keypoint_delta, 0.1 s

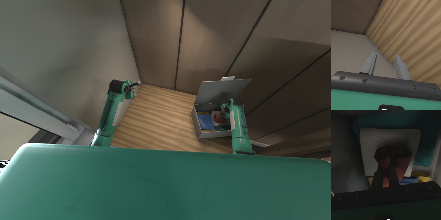R 467 811 446, -1 99 12, 16 12 -98, 12. L -220 596 523, 11 82 57, 19 54 -82, 42. Base. Head 3 58. Camera 1702, 0 85 53, 100 0 0

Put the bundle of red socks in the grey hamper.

R501502500500501496498500507 L500500500 B500500500 E499500
